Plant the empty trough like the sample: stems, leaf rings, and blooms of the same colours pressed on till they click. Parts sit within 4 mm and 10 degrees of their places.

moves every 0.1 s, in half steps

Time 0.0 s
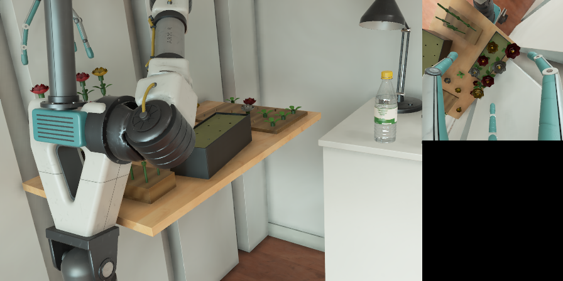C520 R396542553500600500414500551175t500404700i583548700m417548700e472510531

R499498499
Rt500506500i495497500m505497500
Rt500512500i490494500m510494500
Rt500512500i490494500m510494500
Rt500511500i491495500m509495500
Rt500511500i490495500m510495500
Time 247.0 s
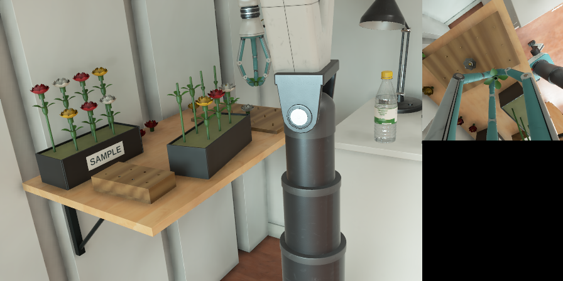C520 R524586614502600498491499400007t500495699i511504700m488505700e607491597

R447418422494446497500
R446422420494446497500
R445426416494444497500
R443428415494444497500
R442432413496444499500
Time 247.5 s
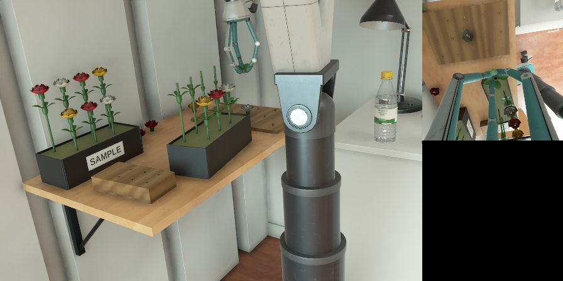C520 R513572599505600496528495404007t500495699i511504700m488505700e599492601

R440436409494446500500
R439440408494446500500
R439444408493446499500
R437446407493446499500
R437452404493446499500
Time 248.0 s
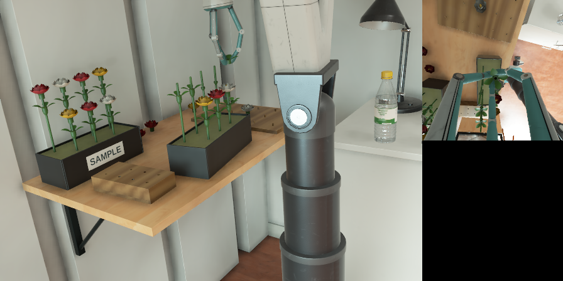C520 R501561581507600495560491421007t500495699i511504700m488505700e583493607

R436456402492446500500e399498525
R436466402493446502500e394496518
R439478405493448502500e396496513
R452496423494456500500
R466510446494468500500
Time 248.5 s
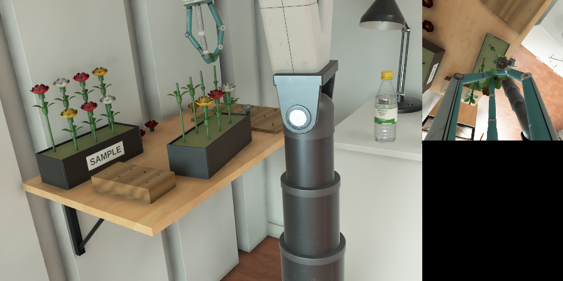C520 R489557564509599493583488446007t500495699i511504700m488505700e561493611

R482512469496480502500
hold
R500502492499496501500
hold
hold
R500498497
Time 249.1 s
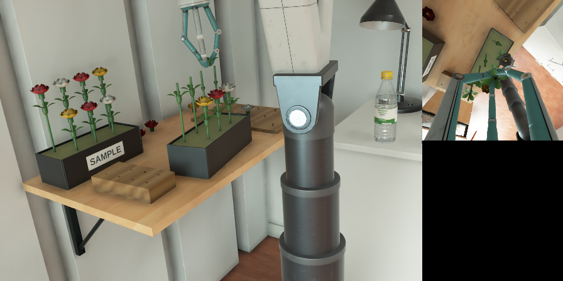C520 R488558562509599492587488452007t500495699i511504700m488505700e557494612

hold
R497500500
R492500503
R482502510501500499500
R476504516
R473506516
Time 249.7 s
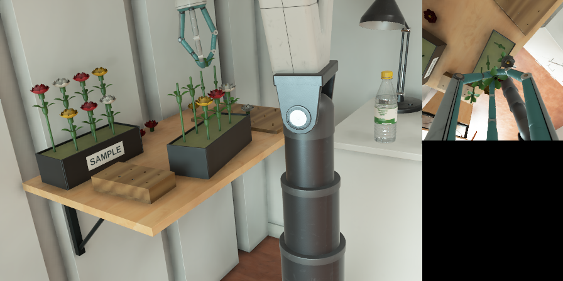C520 R485559564510599492586488451007t500495699i511504700m488505700e556494612

R478506515500500497500
R482506510
R486508509
R490510504
R494512500
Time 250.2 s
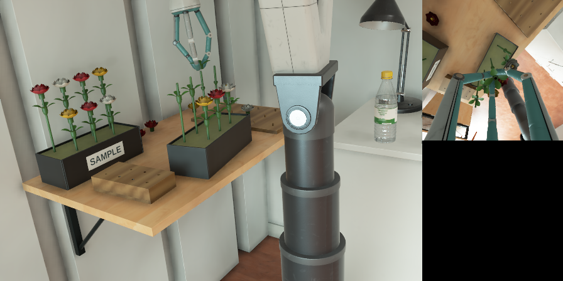C520 R482561567511599492586486451007t500495699i511504700m488505700e553495611

R499514499
R500512497
R500508497
hold
hold
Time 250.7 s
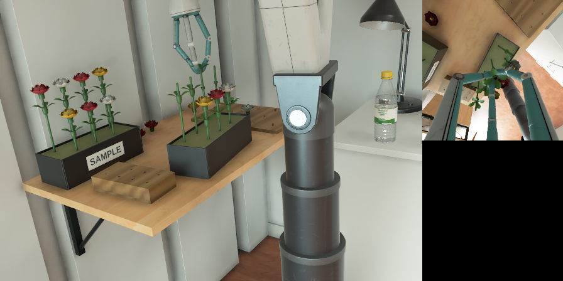C520 R482563567511599492586486451007t500495699i511504700m488505700e553496611

hold
R501504496
R504510496
R507522493
R510532493
R510540493
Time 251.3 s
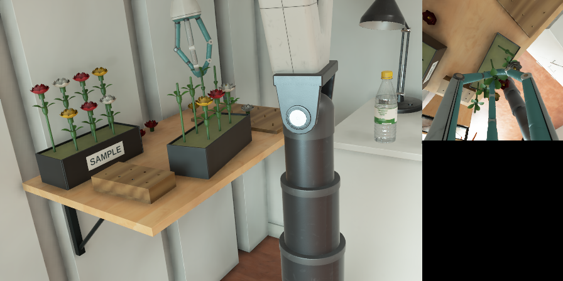C520 R482566566511599492586486451007t500495699i511504700m488505700e553497611

R508542494501498501500
R506536494
R504526496t500501500i494499498m505499498
R501516496500500500500t500501500i498500499m502500499
R501506496t500499500i501500500m499500500
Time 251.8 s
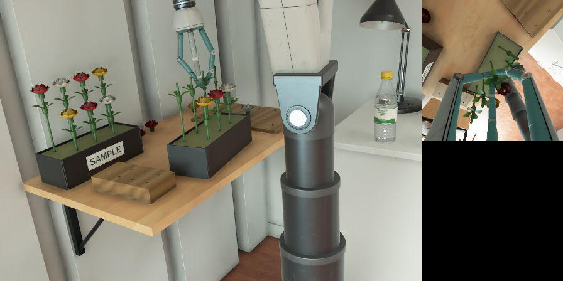C520 R483573566511599493587487452007t500495699i511505700m487506700e554499611

Rt500498500i501501500m499501500
Rt500497500i502501500m498501500
Rt500497500i502501500m498501500
Rt500493500i504503500m496503500
Rt500487500i508505500m492505500
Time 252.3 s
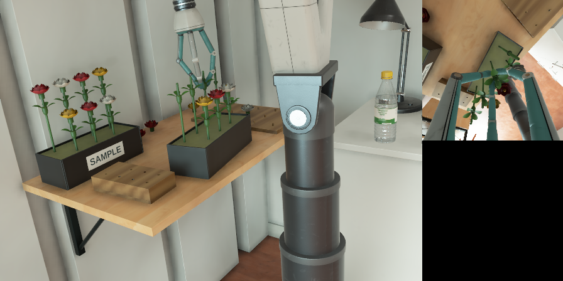C520 R483573566511599492587487452015t500490699i514506700m484507700e554499611

Rt500483500i511508499m489508499
Rt500485500i510507499m490507499
Ri506504500m495504500
Rm500501500
hold
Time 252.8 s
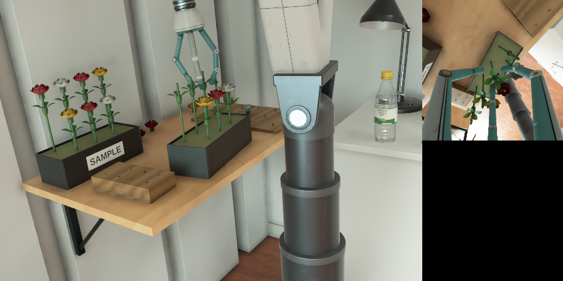C520 R483573566511599492587487452047t500471699i526515700m473515699e554499611

R500496497503500503500m501499500
R499496499504500507500
R497494497509500511500
R497494497512500517500
R497494497512500517500
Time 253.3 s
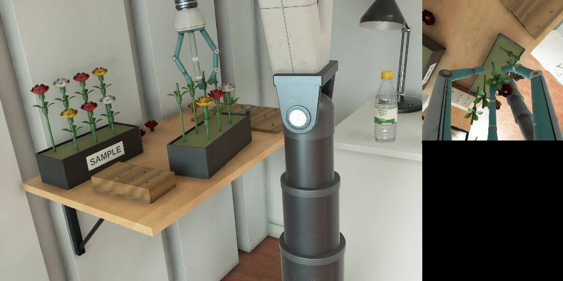C520 R483573566506600496587493452047t500471699i526515700m474515699e556498611

R497494497509500514500
R498492496506500508500
R500492497
R500492497
R500492497
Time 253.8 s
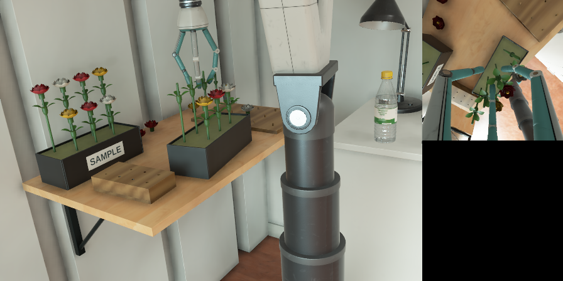C520 R482572567500600500587500451047t500471699i526515700m474515699e558498611

hold
hold
hold
R501484496
R503470497
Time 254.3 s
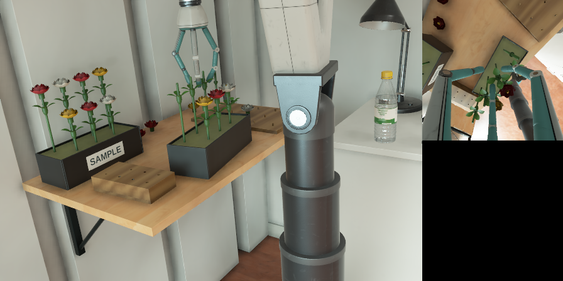C520 R482571567500600500587500451047t500471699i526515700m474515699e557498611

R503446503501508501500e516476501
R505430513501516501500
R512430539503528500500
R518442570503538500500
R526468600503546500500
